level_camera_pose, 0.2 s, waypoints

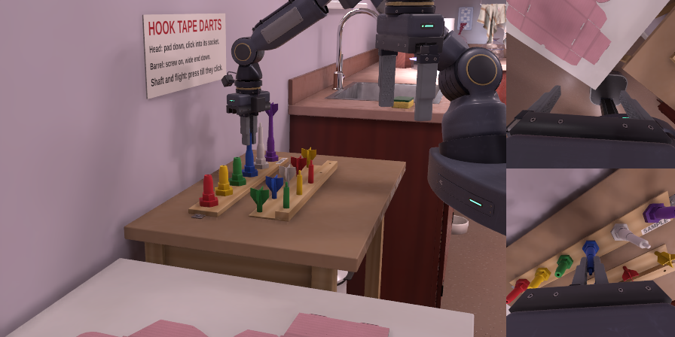R -12 320 1489, 0 100 0, 71 0 70, 11. L 207 127 815, 0 100 0, -18 0 98, 110. Camera 1266, 0 26 97, 100 0 0
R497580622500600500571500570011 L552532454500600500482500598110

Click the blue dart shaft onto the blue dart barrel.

R497580622500600500571500570000
